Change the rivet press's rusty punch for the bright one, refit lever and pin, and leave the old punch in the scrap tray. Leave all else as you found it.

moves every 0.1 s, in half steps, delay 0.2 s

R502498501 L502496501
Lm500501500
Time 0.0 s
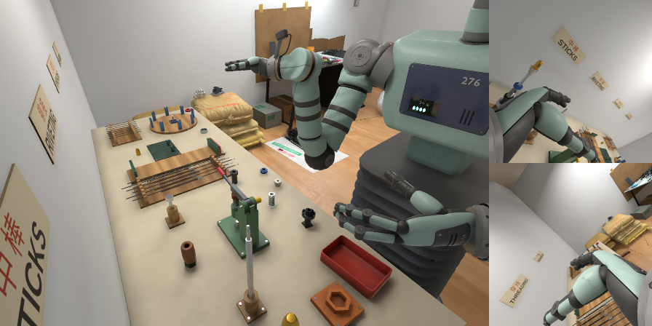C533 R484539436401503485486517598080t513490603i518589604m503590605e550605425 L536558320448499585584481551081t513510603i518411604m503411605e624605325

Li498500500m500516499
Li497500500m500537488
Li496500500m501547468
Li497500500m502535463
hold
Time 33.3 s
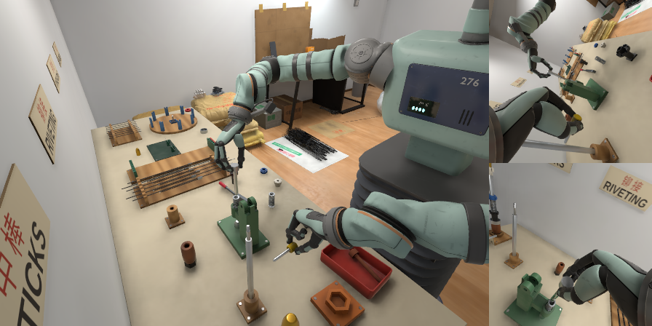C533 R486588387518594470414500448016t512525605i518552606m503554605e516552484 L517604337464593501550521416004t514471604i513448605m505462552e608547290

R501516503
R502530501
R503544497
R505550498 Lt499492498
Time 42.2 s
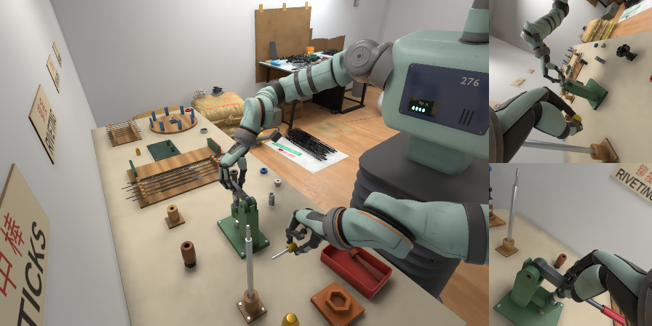C533 R486603385509597477413496451007t513528604i517548606m503549605e519572479 L517604337464593501550521416004t513472604i513448605m505462552e608547290

R505498498
hold
R503496499
hold
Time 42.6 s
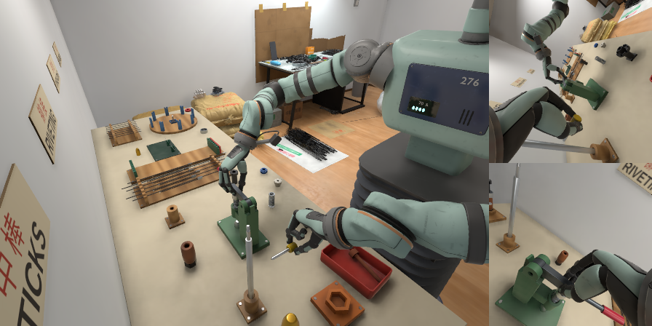C533 R486605385510597480413499451007t513529604i517548605m503549605e519572477 L517604337464593501550521416004t513472604i513448605m505462552e608547290

Rt502511497i500491497m500498499
Rt501504499i500497499m500499500
Rt500499500i500501500m500501500 L503496503
Rt500499500i500502500m500501500 L504496518
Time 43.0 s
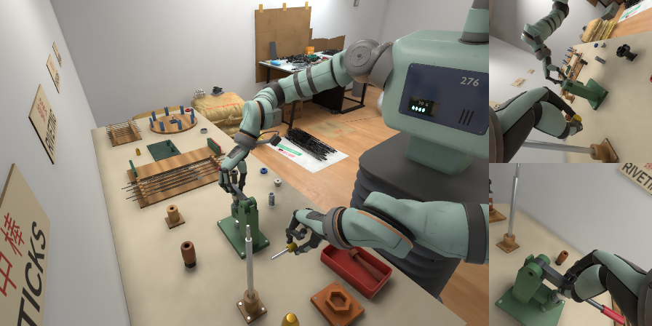C533 R486605385510597480413499451007t513528604i517548606m503549605e519572477 L516604337464593501550521416004t513472604i513448605m505462552e608547291

R504492499t500499500i500502500m500502500 L505494540
R502478501t500498500i500502500m500503500 L506490566e470466519
R501462504t500495500i500507500m500506500 L507488586e457446529
R497452525497500503500t500490500i500512500m500511500 L506488596e445428546
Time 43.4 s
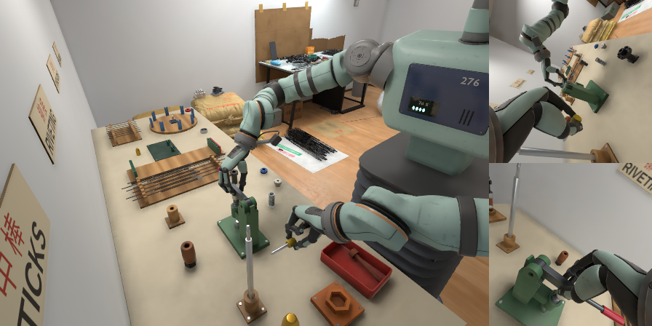C533 R486605384510597480413499451011t512526605i517550606m503551605e519572477 L517603341464593501550521416004t513472604i513448605m505462552e606546292

R494452547492498505500t500485500i500516500m500514500 L507490598e440426561
R489460572487496508500t500489500m500512500 L508492601e458484546
R486470593486496510500 L505496602
R487478589485498512500 L493508589
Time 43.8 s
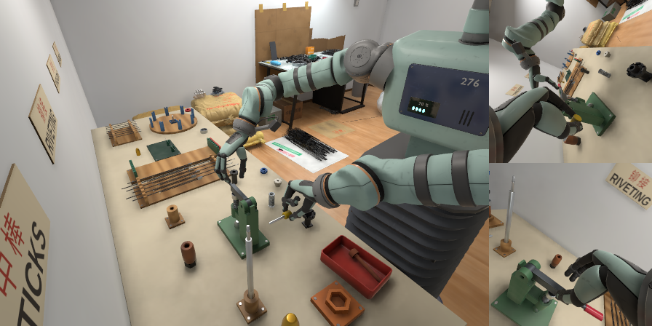C533 R485596390508597477413495451031t512517605i517562606m503561606e519566483 L517602361464593501550521416004t513472604i513448605m505462552e595530302

R487480576486498510500 L482522572
R489484560491498507500 L474520542
R494490540494498506500 L472510513
R498494518 L482502498
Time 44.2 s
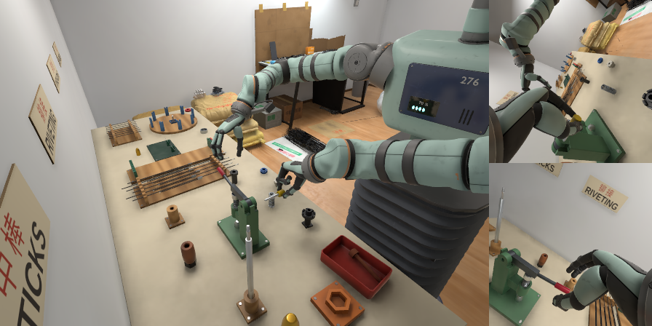C533 R481591408501594466415483450044t512511605i517568606m503568606e530556503 L515604381464593501550520416004t513472604i513448605m505462552e587540310

R502496505
hold
L504496499
R502496501
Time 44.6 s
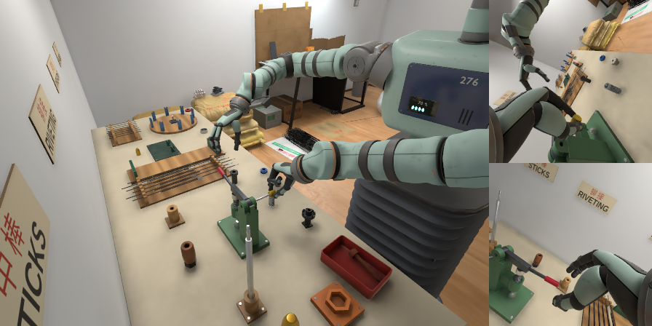C533 R479590414499593463416479450045t512511605i517568606m503568606e534554507 L511606383464593502550521416004t513472604i513448605m505462552e585540314

R502496501 L502496501
L501496498
L496496494
L491496490
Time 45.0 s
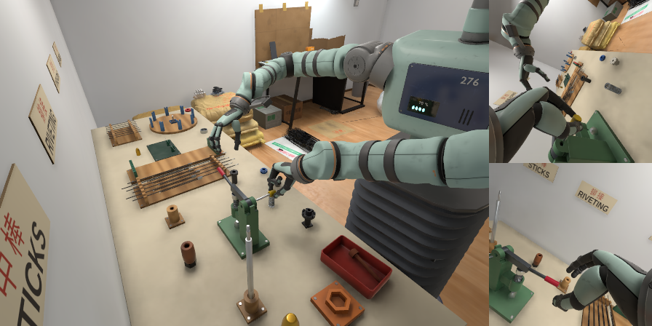C533 R479590414499593463416479450045t512511605i517568606m503568606e534553508 L511606383464593502550521416004t513472604i513448605m505462552e585540315

L485496488
L481496487
L479496486
L479496486
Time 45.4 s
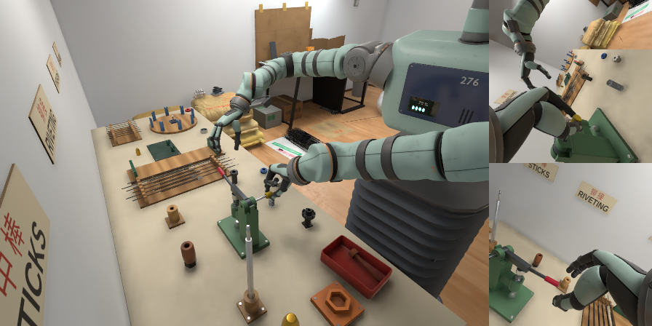C533 R480590414499593463416479450045t512511605i517568606m503568606e534553508 L508606381464593502550521416004t513472604i513448605m505462552e583537317

L483496489
L484496490
L488496491
L494498494
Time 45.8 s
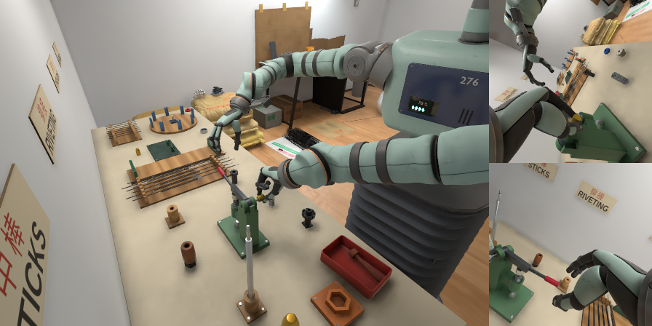C533 R480590414499593463416479450045t512511605i517568606m503568606e534553508 L503606378464593502550521416004t513472605i513448605m505462552e583540317

L497496497
hold
hold
L503496499t500493498i501505499
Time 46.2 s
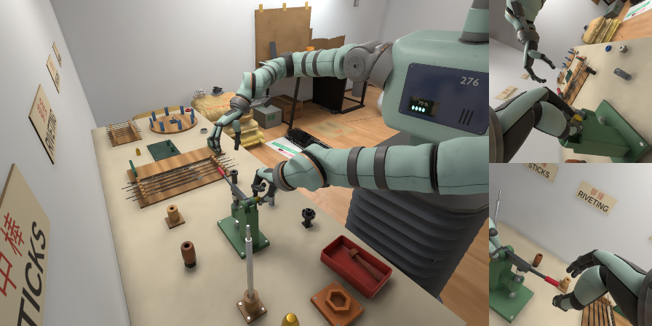C533 R480590414499593463416479450045t512511605i517568606m503568606e534553508 L500606376464593502550521416004t513472605i513448604m505462552e583544317

Lt500497499i500502499
Lt500501500i500499500
L504492499t500501500i500499500
L513480500t500502500i500498500
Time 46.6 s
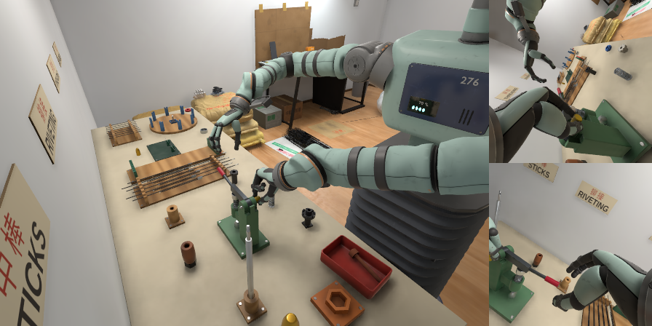C533 R480590414499593463416479450045t512511605i517568606m503568606e534553508 L500606376464593502550521416004t513472605i513448605m505462552e583544317

L525464503t500502500i500498500
L542448501t500508500i500493501m500501503e508426484
L559442496t500513500i500487501m500501506
L568444495t500514500i500487501m500502506e527426472
